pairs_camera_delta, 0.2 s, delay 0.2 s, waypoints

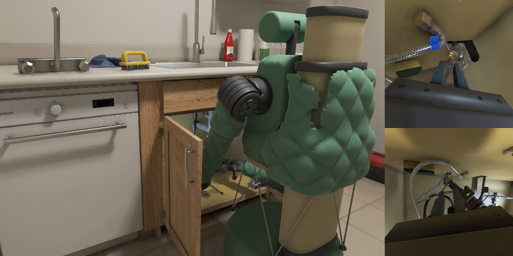R 179 274 1982, -59 16 79, -67 45 -59, 20. L 45 261 2122, 19 33 92, -67 -64 37, 22. Base. Camera 906, 1 -96 -28

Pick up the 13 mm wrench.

R: position x=+0 y=+0 z=+0 | L: position x=+0 y=-2 z=-16 rotation rx=+8.9 ry=-10.3 rz=-2.1 | base forward=+0 left=+0 turn_left=+0.0
